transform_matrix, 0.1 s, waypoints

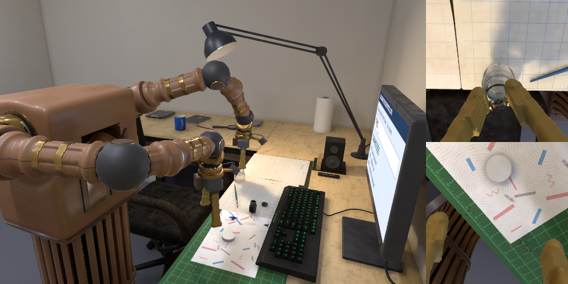R 407 101 880, -1 0 -100, 63 -77 -1, 100. L 370 545 847, -1 0 -100, 27 -96 0, 19. Camera 695 -581 1350, -36 87 -33, 93 38 0
right matrix: 0.773 0.635 -0.006 0.407 0.635 -0.773 0.002 0.101 -0.004 -0.005 -1.000 0.880; gripper: 0.100
left matrix: 0.962 0.273 -0.007 0.370 0.273 -0.962 0.000 0.545 -0.007 -0.002 -1.000 0.847; gripper: 0.019

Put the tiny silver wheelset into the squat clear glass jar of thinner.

right matrix: 0.769 0.639 -0.002 0.408 0.639 -0.769 0.003 0.102 0.001 -0.003 -1.000 0.879
left matrix: 0.962 0.272 -0.005 0.370 0.272 -0.962 0.002 0.545 -0.005 -0.003 -1.000 0.841; gripper: 0.012
